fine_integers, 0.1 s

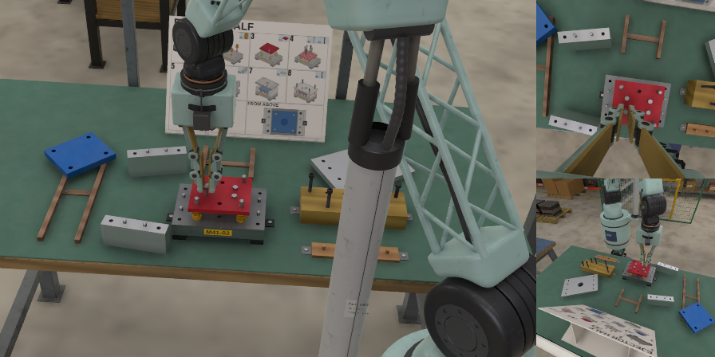R 537 449 127, -1 -2 -100, 0 -100 2, 10. Base. Camera -619 326 1069, 78 -1 -63, 3 -100 5
53678,44870,12747,31253,-34,-112,1041,0,0,0

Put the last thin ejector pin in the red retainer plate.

53678,44870,11047,31298,-34,-33,0,3,-19,0
